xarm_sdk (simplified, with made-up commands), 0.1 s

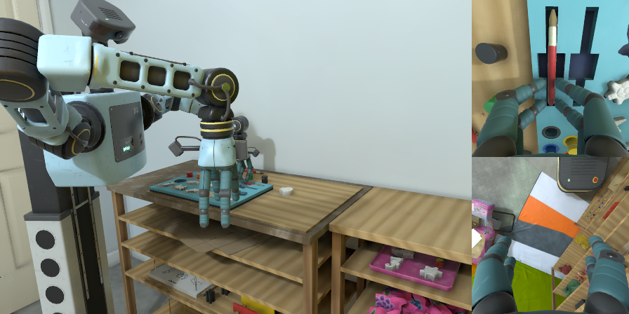R 412 -293 213, 0 0 -100, 0 100 0, 112, tips 19 -66 131, 19 66 131, -19 66 131, -19 -66 131. L 350 478 42, 0 0 -100, -50 -86 0, 14, tips 18 15 130, 19 -15 131, -19 -15 131, -19 15 131. Base. Camera 536 -926 452, -14 97 -22, 99 13 -4
right.set_servo_cartesian([412.3, -292.6, 212.8, -180.0, 0.0, -180.0])
right.set_gripper_position(850)
right.move_thumb(18.6, -65.9, 131.1)
right.move_index(18.6, 65.7, 131.2)
right.move_middle(-18.6, 65.7, 131.2)
right.move_ring(-18.6, -65.7, 131.2)
left.set_servo_cartesian([349.6, 478.0, 41.7, -180.0, -0.2, -30.2])
left.set_gripper_position(104)
left.move_thumb(18.2, 15.2, 130.5)
left.move_index(18.6, -14.8, 130.9)
left.move_middle(-18.6, -14.7, 130.7)
left.move_ring(-18.6, 15.3, 130.6)
base.move(0.0, 0.0, 0.0)

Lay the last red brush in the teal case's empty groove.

right.set_servo_cartesian([412.2, -292.5, 212.8, -180.0, -0.1, -180.0])
left.set_servo_cartesian([350.1, 478.8, 49.8, -180.0, -0.2, -30.2])
left.set_gripper_position(107)
left.move_thumb(18.2, 15.2, 130.4)
left.move_index(18.6, -14.3, 130.9)
left.move_middle(-18.6, -14.3, 130.7)
left.move_ring(-18.6, 15.4, 130.5)
base.move(0.1, -0.2, 0.0)
